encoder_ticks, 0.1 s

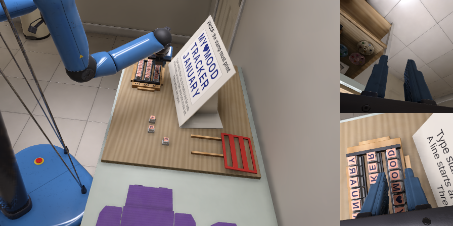R joints 8 5 96 26 -79 130, 560 -187 90, 42 38 -83, 67 -75 0, 28. L joints -21 -29 133 -2 -89 7, 298 141 95, 25 -7 -97, 23 97 -1, 28. Torso joints 741. Base. Camera -299 -960 839, 59 46 -67, 69 -71 12
2141,2110,3140,2346,1150,3529,28,1813,1715,3564,2030,1036,2128,28,741,0,0,2048

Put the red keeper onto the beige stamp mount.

2212,2085,3197,2353,1071,3479,28,1812,1715,3564,2029,1036,2129,28,741,0,0,2048
